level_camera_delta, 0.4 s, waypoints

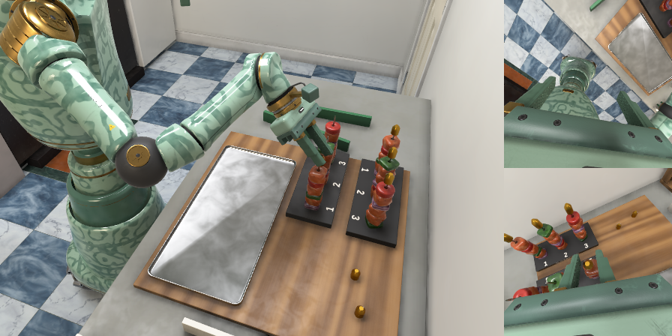R 147 527 592, 60 71 -37, -53 1 -85, 28. L -156 302 904, 0 100 0, 17 0 -98, 110. Base. Camera 1539, 0 69 72, 100 0 0

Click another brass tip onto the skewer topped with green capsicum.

R524505435500496500500 L500500500 B500500500
